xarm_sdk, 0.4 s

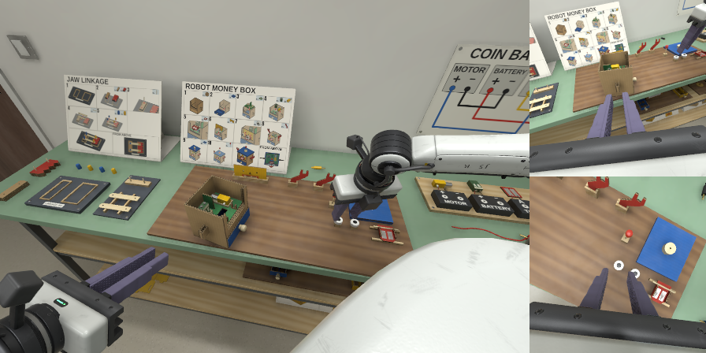R 323 -472 84, 24 -18 -95, -52 -85 3, 39. L 447 -41 159, 43 -78 -46, -88 -48 0, 20. Base. Head -39 40. Camera 137 -53 556, 60 -48 -64, -63 -78 0
right.set_servo_cartesian([322.9, -471.6, 84.5, 178.1, -17.5, -31.0])
right.set_gripper_position(257)
left.set_servo_cartesian([447.0, -41.1, 159.4, 180.0, -62.4, -61.3])
left.set_gripper_position(133)
base.move(0.0, 0.0, 0.0)
head.move(-38.7, 40.1)

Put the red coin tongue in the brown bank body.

right.set_servo_cartesian([249.4, -532.2, 74.3, 179.4, -18.0, -47.5])
right.set_gripper_position(423)
left.set_servo_cartesian([447.1, -41.0, 159.9, 180.0, -62.4, -61.3])
